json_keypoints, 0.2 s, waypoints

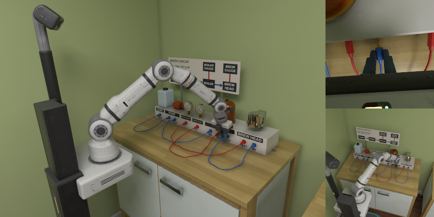R 663 -301 46, 27 0 -96, 0 -100 0, 14. Base. Camera -395 -968 652, 63 71 -32, 73 -68 -5
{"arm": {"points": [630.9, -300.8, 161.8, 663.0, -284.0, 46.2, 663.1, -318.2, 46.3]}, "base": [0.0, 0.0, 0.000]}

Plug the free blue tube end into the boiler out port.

{"arm": {"points": [639.2, -300.4, 162.5, 671.4, -290.5, 46.9, 671.5, -310.8, 47.0]}}
